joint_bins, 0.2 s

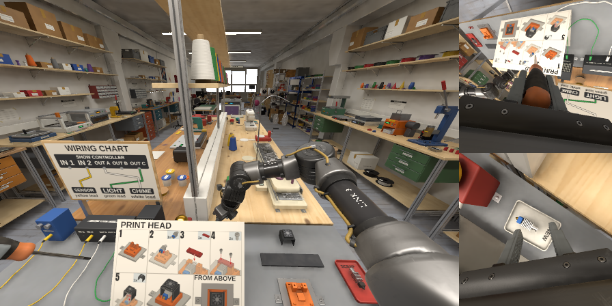R joints 98 28 -114 93 -55 -7 -49, 625 -189 117, 32 13 -94, 40 -92 0, 46. L joints 131 63 -91 123 -69 37 122, 429 263 431, 20 -55 -81, 75 62 -24, 31. Torso joints 841. Base. Camera 136 -33 672, 85 -33 -40, -36 -93 0

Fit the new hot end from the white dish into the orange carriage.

125 126 132 124 123 128 151 106 128 129 128 128 128 128 127 0 128 128 128 128
